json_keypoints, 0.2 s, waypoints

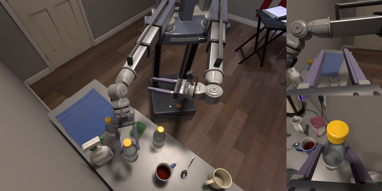R 855 -445 261, 75 11 -65, 14 -99 -1, 59. L 623 -324 378, -43 -89 -15, -90 43 0, 46. Camera 1027 -388 868, -58 3 -81, 8 100 -2
{"right": {"points": [764.3, -457.8, 338.3, 849.5, -405.6, 260.9, 860.4, -483.9, 260.4]}, "left": {"points": [674.7, -216.8, 396.8, 593.7, -309.4, 378.4, 653.0, -338.0, 378.4]}}

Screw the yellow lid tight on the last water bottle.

{"right": {"points": [773.7, -459.4, 339.1, 861.4, -415.6, 261.7, 868.5, -484.5, 261.8]}, "left": {"points": [674.3, -215.1, 397.6, 594.8, -309.1, 379.4, 654.6, -336.6, 379.5]}}
